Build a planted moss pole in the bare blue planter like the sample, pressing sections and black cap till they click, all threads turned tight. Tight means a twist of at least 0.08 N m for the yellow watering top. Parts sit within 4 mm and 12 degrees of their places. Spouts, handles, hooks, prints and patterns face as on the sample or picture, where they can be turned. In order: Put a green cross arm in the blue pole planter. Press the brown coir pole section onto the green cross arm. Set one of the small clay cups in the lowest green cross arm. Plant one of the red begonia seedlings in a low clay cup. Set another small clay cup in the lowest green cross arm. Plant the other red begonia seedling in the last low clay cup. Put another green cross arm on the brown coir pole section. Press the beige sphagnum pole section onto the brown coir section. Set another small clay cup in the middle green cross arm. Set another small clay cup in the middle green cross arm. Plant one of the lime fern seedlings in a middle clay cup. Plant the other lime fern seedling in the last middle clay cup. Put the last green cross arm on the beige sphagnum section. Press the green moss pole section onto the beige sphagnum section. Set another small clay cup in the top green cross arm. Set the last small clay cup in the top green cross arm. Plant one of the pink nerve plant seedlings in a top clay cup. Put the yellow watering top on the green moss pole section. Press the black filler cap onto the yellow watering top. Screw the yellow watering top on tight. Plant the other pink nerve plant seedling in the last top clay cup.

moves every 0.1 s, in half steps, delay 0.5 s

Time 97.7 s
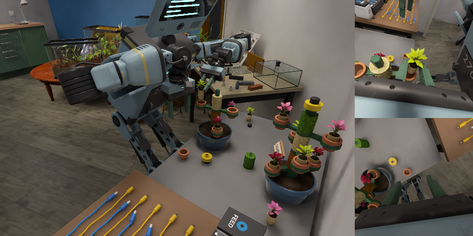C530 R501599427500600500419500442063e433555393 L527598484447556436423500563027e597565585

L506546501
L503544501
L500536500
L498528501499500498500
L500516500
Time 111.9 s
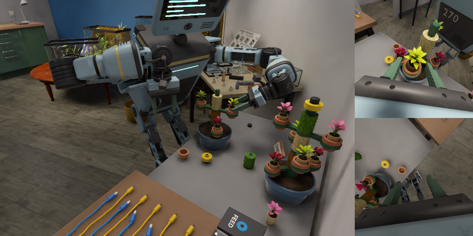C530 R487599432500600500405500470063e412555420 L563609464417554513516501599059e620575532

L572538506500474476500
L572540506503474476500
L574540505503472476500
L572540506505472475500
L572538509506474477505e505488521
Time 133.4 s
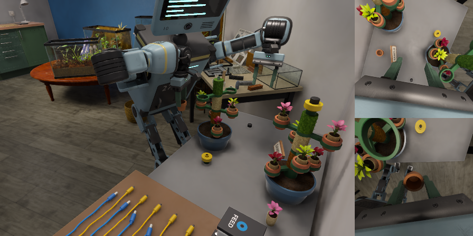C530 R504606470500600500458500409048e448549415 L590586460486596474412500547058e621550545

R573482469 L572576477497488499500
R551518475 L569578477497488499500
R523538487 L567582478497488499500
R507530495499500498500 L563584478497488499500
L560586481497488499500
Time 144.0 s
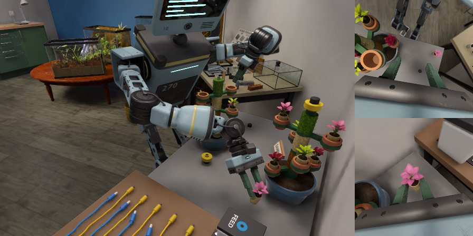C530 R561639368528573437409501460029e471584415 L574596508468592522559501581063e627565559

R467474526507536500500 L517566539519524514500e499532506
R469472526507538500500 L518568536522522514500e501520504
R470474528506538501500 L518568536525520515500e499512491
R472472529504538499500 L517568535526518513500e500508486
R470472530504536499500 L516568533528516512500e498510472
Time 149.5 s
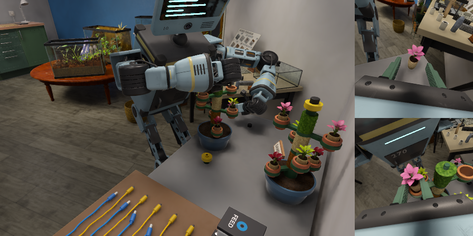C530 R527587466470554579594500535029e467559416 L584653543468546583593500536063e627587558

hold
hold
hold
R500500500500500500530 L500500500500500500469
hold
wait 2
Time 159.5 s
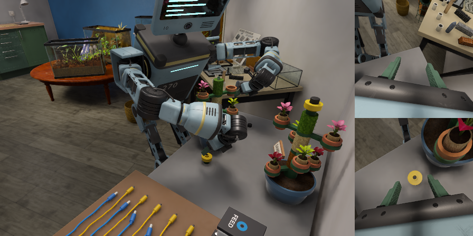C530 R534648435467582547581499558068e478582418 L587623530473571565592500539064e628569564

L468430510480476485500
L468428510480478485500
L468428510480478482500e494484519
L469432512482478481500e496488505
L474444511484480484500e495486496
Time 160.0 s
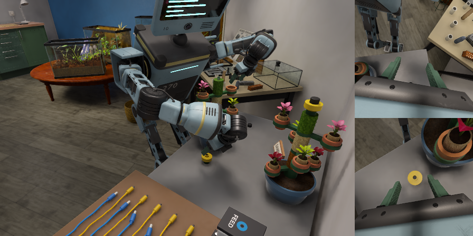C530 R533648435467582547581499558068e478582418 L578604533471587541582500558064e626560579

L480456506489486488500e497484492
L489476502495492493500e500490493
L497492499
hold
hold
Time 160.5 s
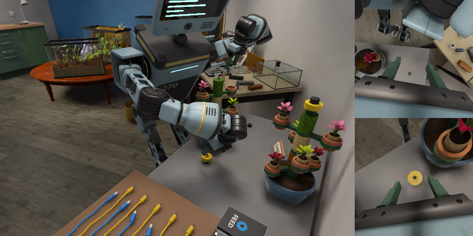C530 R533648435467582547581499558068e478582418 L569585536481596518568500574064e624554586

R497520507
R494540512501500502500
R490552514 L500500500
R492552513
R491542511
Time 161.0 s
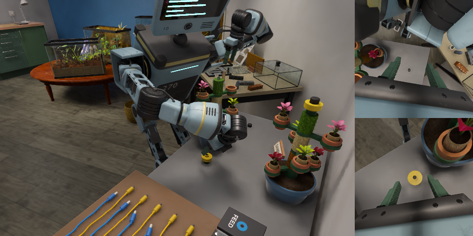C530 R534648435467582547581500558068e478582418 L567580537484598513564500577064e623552585

R494530509
R498516504
R498506501
R500500500
R500500500500500500477
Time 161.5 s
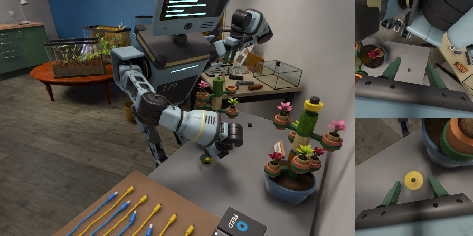C530 R532659438466581547581500558068e478588419 L567580537484598514564500577064e623552585

hold
hold
hold
hold
hold
R503470498 L516516489
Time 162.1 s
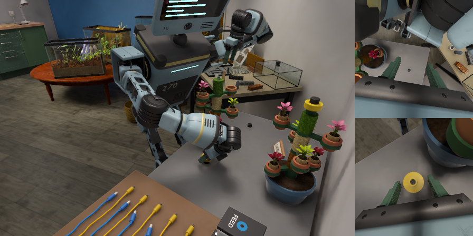C530 R531662439466581547581500558064e478590419 L567580537484598514564500577064e623552585

R509438496e501462494 L535536476499500498500
R517412493e502448496 L547560470495500496500
R519400492e509446499 L551580468494500495500
R517390493e507444500 L551590468494500495500
R514390495e501446502 L551594468494500492497
R512390496e505446504 L551594468494500492500
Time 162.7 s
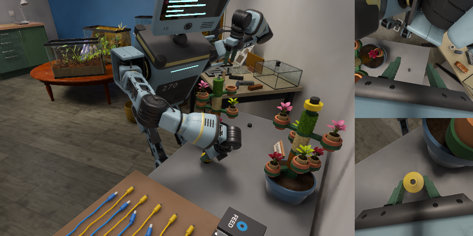C530 R531662439466581547581500558047e478589419 L568581536484598513564500577064e624553585

R510392500e505446507 L548594467493502493497
R509392506e505446507 L548594467493500493500
R507390510e505446511 L546596468493500493497
R505392518e505446514 L544598469493500493500
R505394525500500500500 L543596470493500493497
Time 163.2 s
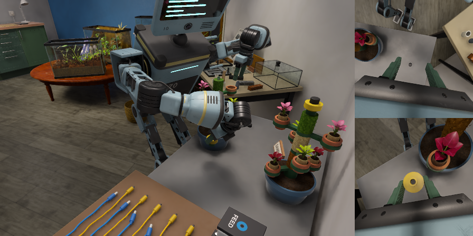C530 R536633437467582547581500558047e479575418 L582602527488599510563500577061e625564587

R505398538 L539598473493500493500
R502404549 L535596476494500492497
R502410562 L525578483495500493500
R502420574e505448525 L513556491495500496497
R502430584 L504530495
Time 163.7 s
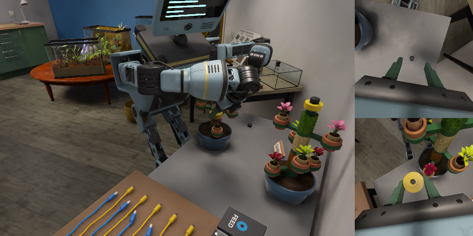C530 R538603439467582547581500558047e480560421 L595628519494600505564500577055e626573588

R502438591 L501510497497500499497
R503454595
R503466595
R502482581
R499494559
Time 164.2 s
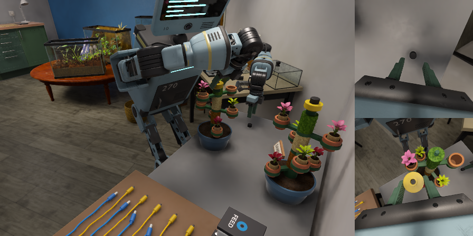C530 R539578454467582547581500558047e481546426 L603651513499600501564500577046e627580585

R499500530 L500500500
R501500509
hold
hold
R512504479 L501520497
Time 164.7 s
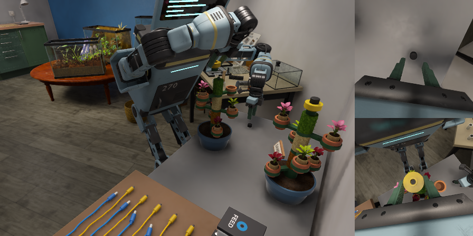C530 R539566476466582547581500558047e485538433 L603652513500600500564500577043e627581585

R523510462 L501542497
R524518464 L501552497
R516524474 L500552500
R508524487 L500542500
R502522496 L500530500500500500469
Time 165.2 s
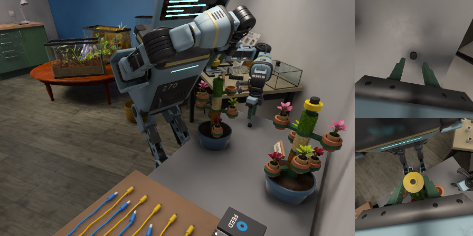C530 R539566482467582547581500558047e486538434 L603652513500600500564500577043e627581585

R500518500 L500516500
R500516500
R500510500
hold
hold
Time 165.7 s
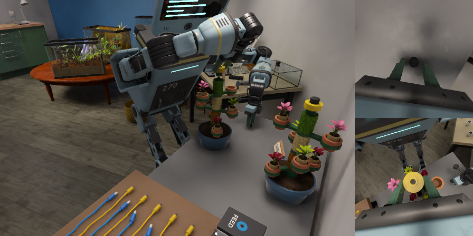C530 R544571475466582547581500558047e489542433 L603664513499600500564500577043e627585582

R500504500500516500500
R500504500500532500500
R500504500500540500500
R502504499500540500500
R502504499500538500500e462504477
R500504500500536500517
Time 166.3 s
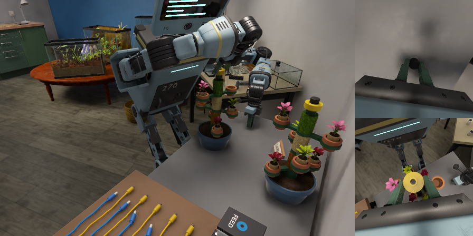C530 R544574475467582547581500558047e489544432 L603666513500600500564500577024e627586582

R500504500500524500500
hold
hold
R500500500497500499500
R500500500486500497500e503492505
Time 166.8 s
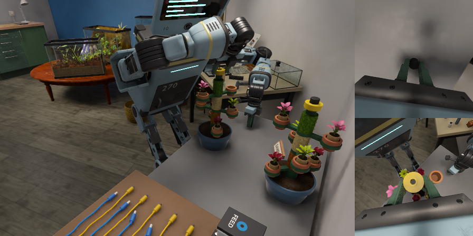C530 R544574475482581555595500532047e480543427 L603666513500600500564500577024e627586582

R502502499475500495500
R500502500469500494500e508484512
R500502500467500494500
R502502499467500494500
R501502497468500496500
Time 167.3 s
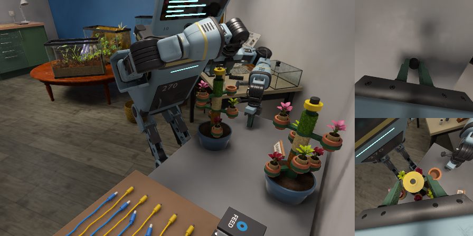C530 R544575475490582557598500518064e477543425 L603666513500600500563500577024e627586582

R501502497469500494500
R501500497468500493500e505476518
R500500500468500493500e511486516
R500500500471492493500
R502500499482456495500
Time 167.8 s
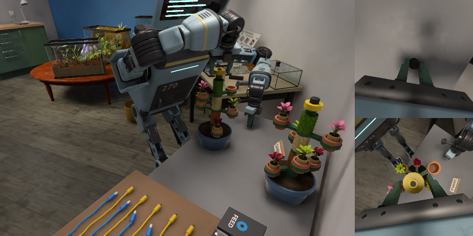C530 R544575475494595532598500518064e478537429 L603666513500600500563500577024e627586582

R500498500493416497500
R499500498500400500500e514528488
R500500500500398500500e510518493
R501500502500398500500
R500502500500396500500e514526493
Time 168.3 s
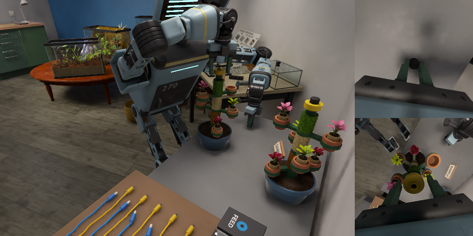C530 R544576474499600503598500521064e479532434 L603666513500600500564500577024e627586582

R500502500500394500500
R500500500500394500500
R500500500500396500500
R500500500500398500500e504506499
R500500500498398501500e502496503
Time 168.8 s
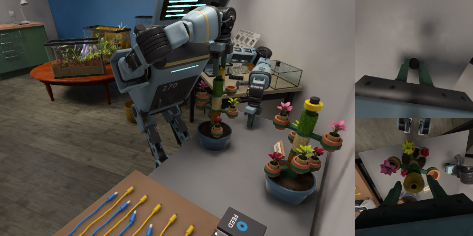C530 R544575474500600501547499588064e483537432 L603666513500600500563500577024e627586582

R500498500500396500500e501498502
R500500500500396500500e502506499
R499500498500398500500e501498502
R500502500500396500500e500500500
R500500500500394500500e498496501
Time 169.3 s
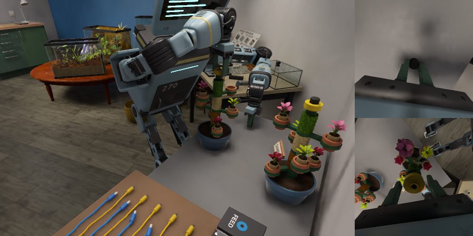C530 R544576474500600501453499588064e486544430 L603666513500600500563500577024e627586582

R500500500500394500500e500500500
R500498500500394500500e498496501
R500500500500394500500e500500500
R500500500502394499500e497498499
R500500500502394499500
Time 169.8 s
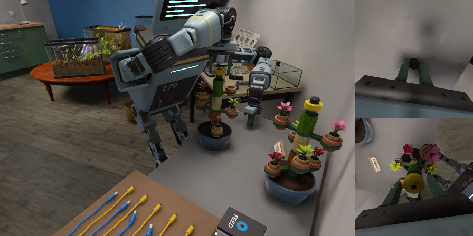C530 R544575474499600501401499511064e486544430 L603666513500600500563500577024e627586582

R500500500500394500500e500500500
R501502502500394500500e500500500
R500500500499396498500
R500500500500426500500
R500500500500468500500
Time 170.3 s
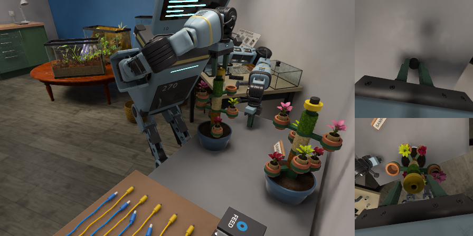C530 R544575474499600501436500423064e486544430 L603666513500600500563500577024e627586582

R500500500
hold
R500500500500500500482
Re493490500
R500500500
